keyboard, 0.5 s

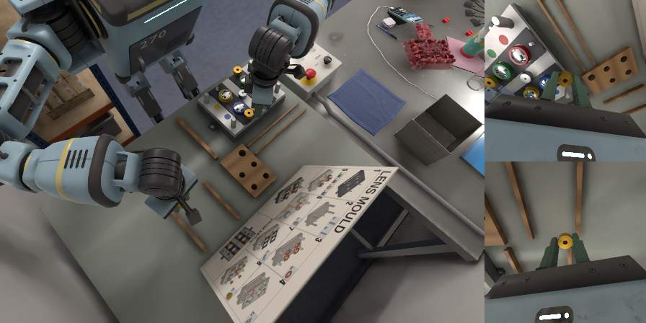R -117 637 155, 1 100 -1, -58 0 -81, 27. L 82 591 417, 0 100 -1, -8 -1 -100, 27. Base. Camera 712, 6 92 39, 100 -6 0

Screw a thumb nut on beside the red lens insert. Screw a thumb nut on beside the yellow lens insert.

R> d29 r27 w139 q23 x10 L> d38 f12 w67 q23 x11
